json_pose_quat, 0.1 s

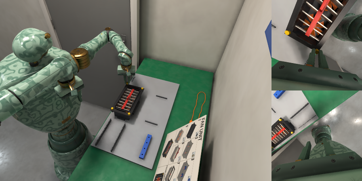R 312 30 293, 0 1 -100, -4 -100 -1, 40. L 264 433 117, 0 0 -100, -78 -63 0, 12. Camera 887 -198 918, -46 53 -71, 76 65 -1
{"right": {"position": [0.312, 0.030, 0.293], "rotation": [0.004, -1.000, 0.022, -0.002], "gripper": 0.040}, "left": {"position": [0.264, 0.433, 0.117], "rotation": [0.001, 0.903, -0.431, 0.000], "gripper": 0.012}}

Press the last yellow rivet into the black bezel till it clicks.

{"left": {"position": [0.264, 0.433, 0.113], "gripper": 0.000}}
